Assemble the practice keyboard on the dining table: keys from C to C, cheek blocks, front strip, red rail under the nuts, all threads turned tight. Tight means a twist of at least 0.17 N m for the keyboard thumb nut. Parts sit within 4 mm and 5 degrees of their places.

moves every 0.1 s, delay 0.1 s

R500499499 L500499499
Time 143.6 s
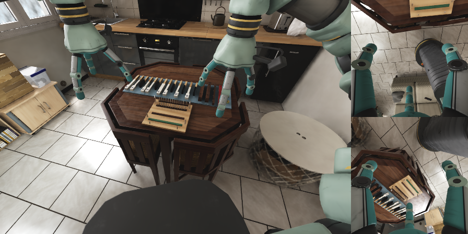C544 R534557332500600500402500481142t500418647i571541647m429541647e598524319 L443554346500600500598500519142t500582647i571459647m429459647e403509290 E489544

B502501501
B506505502
R499499499 L499499499 B512511504
B518517506
B524522508
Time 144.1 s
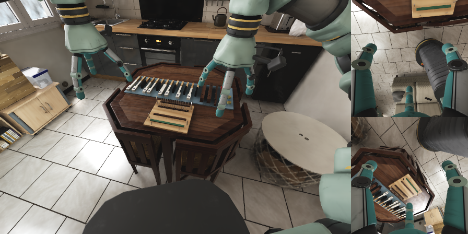C544 R534557333500600500402500481142t500418647i571541647m429541647e598524319 L443553346500600500598500519142t500582647i571459647m429459647e403509290 E489544

B530527509
B535532511
B540536513
B543540515
B547543516
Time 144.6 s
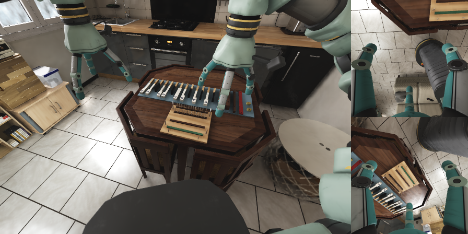C544 R534557333500600500402500481142t500418647i571541647m429541647e600524317 L443554346500600500598500519142t500582647i571459647m429459647e405509289 E489544

B550546516
B552548517
B553550518
B555551518
B555551518
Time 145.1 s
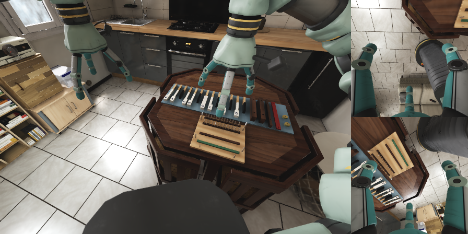C544 R534557333500600500402500481142t500418647i571541647m429541647e601524316 L443554346500600500598500519142t500582647i571459647m429459647e406509288 E489544

B554550518
B553549518
B551547517
B549545516
B545542515
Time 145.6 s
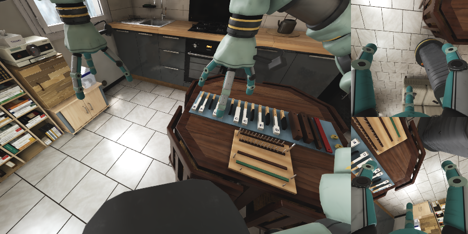C544 R534557332500600500402500481142t500418647i571541647m429541647e601524316 L444554346500600500598500519142t500582647i571459647m429459647e406509288 E489544

B541538513
B537534512
B533529511
B527524509
B521519507
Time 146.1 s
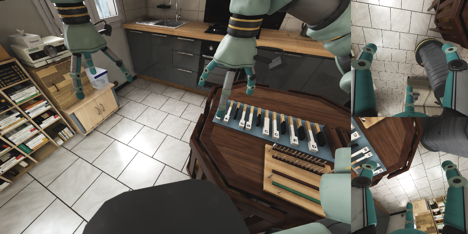C544 R535557332500600500402500481142t500418647i571541647m429541647e600524317 L444554345500600500598500519142t500582647i571459647m429459647e405509288 E489544

B515514505
B509509503
hold
hold
hold
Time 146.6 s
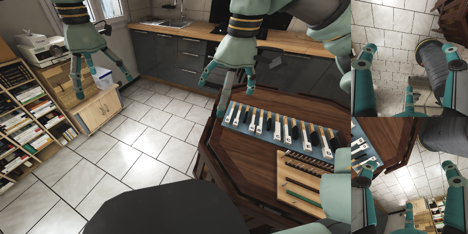C544 R535557332500600500402500481142t500418647i571541647m429541647e599524318 L444554345500600500598500519142t500582647i571459647m429459647e403509289 E489544

hold
hold
hold
hold
hold
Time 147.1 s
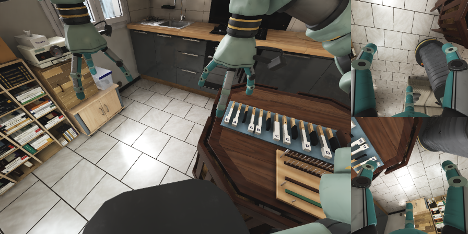C544 R534557333500600500402500481142t500418647i571541647m429541647e598524318 L443554346500600500598500519142t500582647i571459647m429459647e403509290 E489544

hold
hold
hold
hold
E489500
E463499
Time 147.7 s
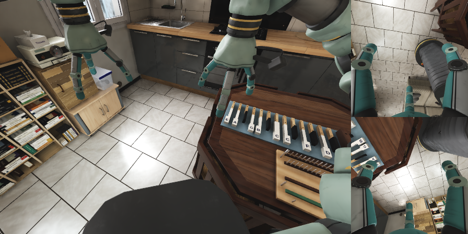C544 R534557332500600500402500481142t500418647i571541647m429541647e598524319 L443554346500600500598500519142t500582647i571459647m429459647e403509290 E489544

E428498
E396497
E376497
E373497
E387498
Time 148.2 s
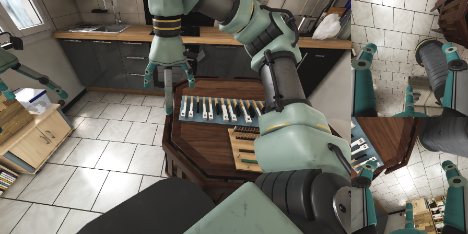C544 R488557337500600500419500441142t500418647i571541647m429541647e552524351 L400554311500600500581500559142t500582647i571459647m429459647e387509243 E464543

E417498
hold
hold
hold
hold
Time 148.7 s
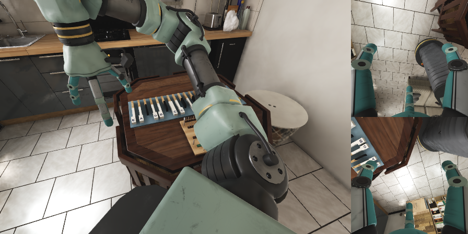C543 R452557326500600500445500417142t500418647i571541647m429541647e507524361 L379554271500600500556500583142t500582647i571459647m429459647e390510202 E444543

hold
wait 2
R504502505500501500500t500507500i494496500m506496500
R508506512500503500500t500512500i490494500m510494500
R513512522500505500500t500511500i490495500m510495500
R515515527500506500500t500509499i491495499m509495499
